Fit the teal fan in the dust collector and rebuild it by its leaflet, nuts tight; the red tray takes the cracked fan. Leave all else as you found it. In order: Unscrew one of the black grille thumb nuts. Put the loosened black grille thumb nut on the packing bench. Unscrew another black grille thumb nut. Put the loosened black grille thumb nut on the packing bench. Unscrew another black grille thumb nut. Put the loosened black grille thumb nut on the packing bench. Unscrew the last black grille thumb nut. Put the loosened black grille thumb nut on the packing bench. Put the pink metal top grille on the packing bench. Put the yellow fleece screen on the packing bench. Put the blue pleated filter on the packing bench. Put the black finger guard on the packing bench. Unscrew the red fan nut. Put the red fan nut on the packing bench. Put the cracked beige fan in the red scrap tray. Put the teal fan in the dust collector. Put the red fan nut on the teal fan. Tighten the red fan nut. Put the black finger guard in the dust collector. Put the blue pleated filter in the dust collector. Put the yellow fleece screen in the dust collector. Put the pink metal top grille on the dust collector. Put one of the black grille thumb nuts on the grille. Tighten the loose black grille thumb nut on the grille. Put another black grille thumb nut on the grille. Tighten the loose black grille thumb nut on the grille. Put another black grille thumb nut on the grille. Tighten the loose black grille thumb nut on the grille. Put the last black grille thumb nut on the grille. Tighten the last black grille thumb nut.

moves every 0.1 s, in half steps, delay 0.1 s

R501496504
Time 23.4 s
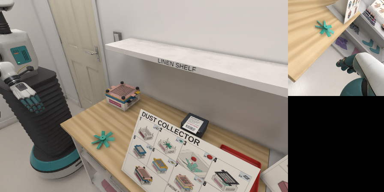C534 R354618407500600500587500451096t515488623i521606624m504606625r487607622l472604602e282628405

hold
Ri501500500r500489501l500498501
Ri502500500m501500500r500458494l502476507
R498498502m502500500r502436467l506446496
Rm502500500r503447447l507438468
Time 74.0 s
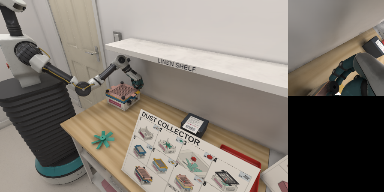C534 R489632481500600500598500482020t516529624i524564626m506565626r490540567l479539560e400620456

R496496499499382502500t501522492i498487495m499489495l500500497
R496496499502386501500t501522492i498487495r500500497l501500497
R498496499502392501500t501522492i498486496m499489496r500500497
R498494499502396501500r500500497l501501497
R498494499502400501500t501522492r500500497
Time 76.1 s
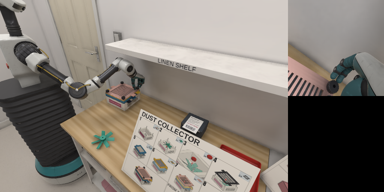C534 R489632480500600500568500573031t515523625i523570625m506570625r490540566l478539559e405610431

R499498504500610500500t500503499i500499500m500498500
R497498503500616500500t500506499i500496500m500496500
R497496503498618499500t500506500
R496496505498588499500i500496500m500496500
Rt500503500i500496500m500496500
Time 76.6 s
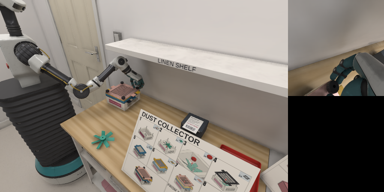C534 R489632481500600501599500483024t515528624i523567625m506567625r490540566l478539559e400620452

R496498499497478501500i500496500m500501500
R498498495497422501500t501505499i500499500m500497499r500500499
R497498497497390501500t501512497i499496499m500494498r500500497l501500497
R497496497500380500500t502519493i499493497m499490496
R496496499502386501500t502523491i499490496m499489496r500500497
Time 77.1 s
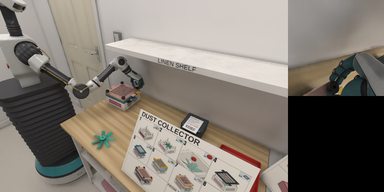C534 R489632481500600499599500511019t516531624i523564625m506565625r490540565l478539559e401619445

R498496499502392501500i499490496r500500497l501501497
R498496499502396501500t501522492i498488496m500488495
R500494500502400501500r499500497
R500494500502402501500t501520493i498489497m500489496l500500498
R497494501502428501500t500509497i499495499m500495498r500500499l500500499
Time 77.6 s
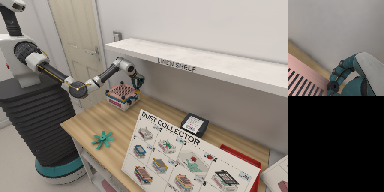C534 R489632480500600499550501587016t516533624i524564624m506564625r491540561l479540555e408607432

R497494503503464499500t500500499i500501500m500501500r501500501l500500501
R497496501501516498500t500498500i500503500m500503500
R496496500500560500500t500497500i501505500m500505500
R494496500500586500500
R495496502501596498500i500502500m500502500
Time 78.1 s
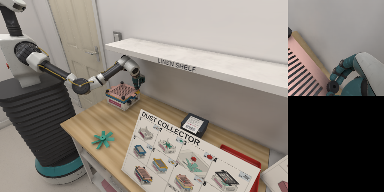C534 R489632480500600499538501592022t516530624i524566625m506567625r491540561l479540555e409605434

R496496505501600498500t500496500r499500502l500500502
R496496505502606501500t499496500i500501500l500499503
R497496503500610500500t499499501i500501501m500500501r499500505l500499504
R497498501500616500500t499503501i500497501m500496501
R497498503498618499500
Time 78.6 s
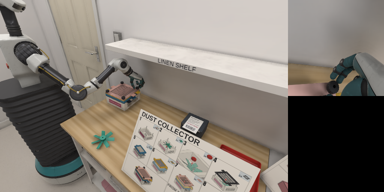C534 R489632481500600501596500527029t515526624i524569625m506569625r490540563l479539558e401617439

R497496503498590499500t500505500i500494500m500495500
R496496505497546501500t500504499i500497499m500498499
R496496499497490501500t501512496i499494498m500494497r500500498l500500499
R496496499497442501500t502519493i498491497m500490496r500500497l501500497
R497494497500412500500t502520493i498490497m500489496
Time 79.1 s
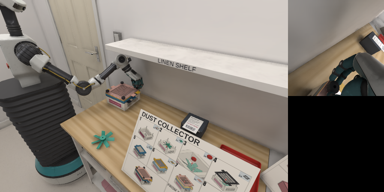C534 R489632481500600500596500471019t515531624i524564625m506565625r490540566l479539559e400620457

R496494499500404500500t502521492i498489496m500488495r500500497
R496494499500402500500t502522492i498488496r500500497l501500497
R498494499500400500500
R498492499502402501500r500500497
R498492499502404501500i499489497r500501497l500500498
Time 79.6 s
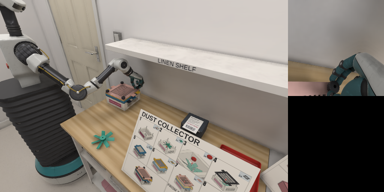C534 R489632481500600499591500542016t515533624i523563625m506564625r490540561l479539555e403614434

R498492499502426501500
R498492499502462501500
R497494501502488501500r500501498l500501499
Rt502519493i498491497m499490496l500501499
Rt502515495i498493498m499492497l500501499
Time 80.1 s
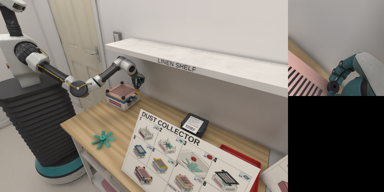C534 R489631481500600500551500586016t515532624i524563625m506564625r490541558l479539553e408607432

Rr499501499l500501499
hold
R498492499r499501499l500501499
R501476492
R508464477500504500500
